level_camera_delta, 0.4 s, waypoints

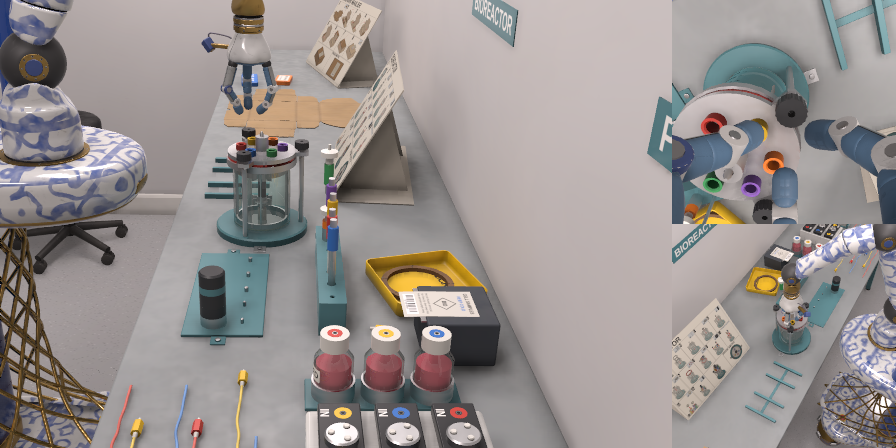R -163 425 1519, 0 100 -1, 76 1 65, 31, tips 0 -23 147, 21 12 146, -20 12 146. Base. Camera 668, 1 41 91, 100 -3 0

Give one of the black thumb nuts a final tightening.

R500537505501442500501t500500500i500500500m499500500 B500500500
